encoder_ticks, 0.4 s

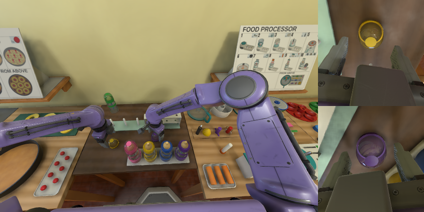R joints 119 0 44 96 -41 -55 128, 444 7 40, 0 0 -100, -70 -72 0, 78. L joints 127 64 40 125 -63 -81 -20, 409 266 79, 0 0 -100, -99 12 0, 78. Torso joints 786. Base. Camera 129 -2 641, 68 -2 -74, -4 -100 0
3404,2050,2547,3146,1584,1422,3509,78,3487,2775,2507,3468,1332,1126,1819,78,786,0,0,2048

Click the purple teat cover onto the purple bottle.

3376,2039,2536,3132,1562,1440,3510,48,3487,2775,2507,3467,1333,1126,1819,78,785,0,0,2048
